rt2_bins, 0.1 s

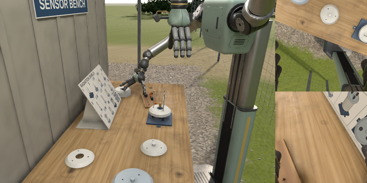R 528 -262 87, 40 68 -61, 87 -50 1, 126, tips 0 -76 145, 23 102 129, 0 74 147, -23 100 131. L 448 352 496, 0 0 -100, 0 -100 0, 126, tips 0 76 145, 23 -74 147, 0 -74 147, -23 -74 147. Base. Camera 720 1159 660, -14 -92 -38, -99 15 0

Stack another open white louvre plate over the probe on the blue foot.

0 136 111 128 128 128 128 0 128 128 128 128 128 128 128 128 128 128 127 129 128 128 128 128 128 128 0 128 128 128 128 128 128 128 128 128 128 128 128 128 128 128
